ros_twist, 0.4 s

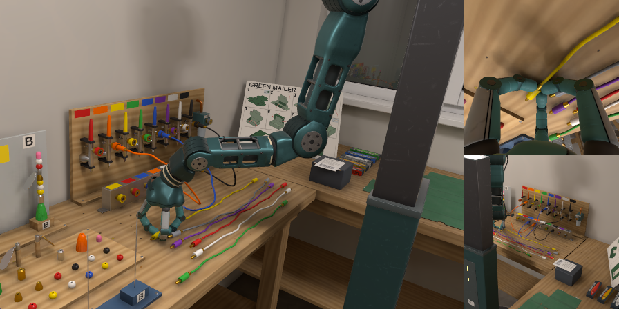R 379 234 848, -2 8 -100, -98 -18 0, 8, tips 0 -17 136, 7 4 135, -9 5 136. Base. Camera -167 1000 1403, 42 -85 -32, -88 -47 10

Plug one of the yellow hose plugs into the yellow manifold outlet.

twist: {linear: {x: 0.001, y: -0.001, z: 0.052}, angular: {x: 0.00, y: 0.00, z: 0.00}}
gripper: {position: 0.000}
thumb: {thumb_x: 0.000, thumb_y: 0.000, thumb_z: 0.000}
index: {index_x: 0.000, index_y: 0.000, index_z: 0.000}
middle: {middle_x: 0.000, middle_y: 0.000, middle_z: 0.000}
cmd_vel: {linear: {x: 0.000, y: 0.000}, angular: {z: 0.000}}
